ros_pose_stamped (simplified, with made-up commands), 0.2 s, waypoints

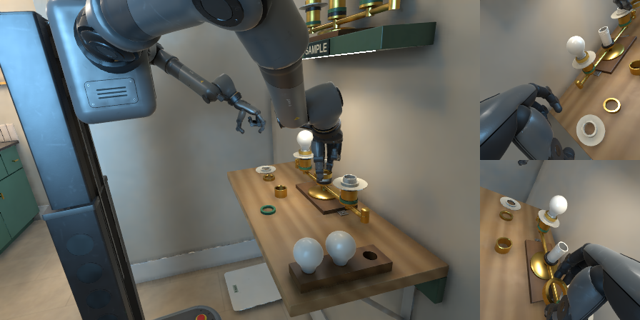R 517 -198 144, 0 0 -100, 72 70 0, 40, tips 17 17 123, 26 73 125, 6 74 125, -13 42 58. L 483 252 168, 0 -1 -100, -90 44 0, 37, tips 18 -10 115, 27 -83 116, 6 -44 75, -13 -40 66. Base. Camera 124 -769 421, 26 91 -33, 95 -31 -9
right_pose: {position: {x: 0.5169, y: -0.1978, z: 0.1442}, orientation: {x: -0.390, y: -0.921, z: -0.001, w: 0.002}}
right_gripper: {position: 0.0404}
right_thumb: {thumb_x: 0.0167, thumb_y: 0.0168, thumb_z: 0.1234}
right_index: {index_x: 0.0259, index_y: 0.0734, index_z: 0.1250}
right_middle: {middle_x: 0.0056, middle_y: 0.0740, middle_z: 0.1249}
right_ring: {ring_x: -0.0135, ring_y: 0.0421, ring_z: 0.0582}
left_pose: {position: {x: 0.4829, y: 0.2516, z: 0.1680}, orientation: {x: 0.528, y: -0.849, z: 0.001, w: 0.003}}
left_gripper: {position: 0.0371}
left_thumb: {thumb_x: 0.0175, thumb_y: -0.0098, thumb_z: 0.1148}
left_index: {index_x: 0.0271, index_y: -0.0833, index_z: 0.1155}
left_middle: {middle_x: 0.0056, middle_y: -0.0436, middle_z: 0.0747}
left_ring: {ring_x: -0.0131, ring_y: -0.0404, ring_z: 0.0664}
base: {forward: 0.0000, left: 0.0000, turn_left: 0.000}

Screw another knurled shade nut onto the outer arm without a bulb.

right_pose: {position: {x: 0.5495, y: -0.2213, z: 0.1583}, orientation: {x: -0.390, y: -0.921, z: 0.000, w: 0.004}}
right_gripper: {position: 0.0256}
right_thumb: {thumb_x: 0.0178, thumb_y: 0.0227, thumb_z: 0.1234}
right_index: {index_x: 0.0260, index_y: 0.0706, index_z: 0.1245}
right_middle: {middle_x: 0.0056, middle_y: 0.0711, middle_z: 0.1241}
right_ring: {ring_x: -0.0132, ring_y: 0.0413, ring_z: 0.0588}
left_pose: {position: {x: 0.4832, y: 0.2516, z: 0.1679}, orientation: {x: 0.528, y: -0.849, z: 0.001, w: 0.003}}
left_gripper: {position: 0.0377}
left_thumb: {thumb_x: 0.0174, thumb_y: -0.0098, thumb_z: 0.1148}
left_index: {index_x: 0.0274, index_y: -0.0829, index_z: 0.1164}
left_middle: {middle_x: 0.0056, middle_y: -0.0439, middle_z: 0.0742}
left_ring: {ring_x: -0.0133, ring_y: -0.0404, ring_z: 0.0665}
